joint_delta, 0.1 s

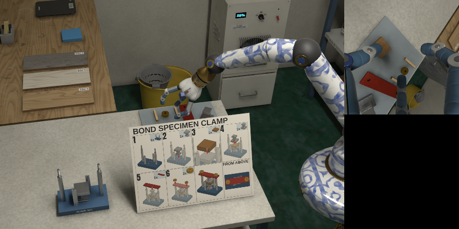R joints 26 37 -3 84 32 29 11, 673 -260 166, 58 -5 -81, 35 -89 30, 69, tips 0 -43 146, 37 21 147, -37 21 146. Torso joints 548. Base. Camera 774 1212 1362, -5 -77 -64, -100 5 2

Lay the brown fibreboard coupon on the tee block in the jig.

R530541544528529430444501t500500500i500500500m500500500
